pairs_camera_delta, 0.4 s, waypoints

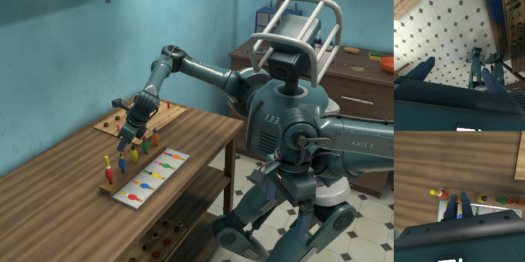R -256 52 1196, -48 68 55, 22 -52 83, 11. L 183 173 739, 1 85 53, -33 -50 80, 110. Base. Camera 822, -2 -85 -53

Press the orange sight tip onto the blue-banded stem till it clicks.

R: position x=-11 y=+2 z=+6 rotation rx=+0.0 ry=+0.5 rz=+0.4 grip=-11 | L: position x=+0 y=+0 z=+0 | base forward=+0 left=+0 turn_left=+0.0
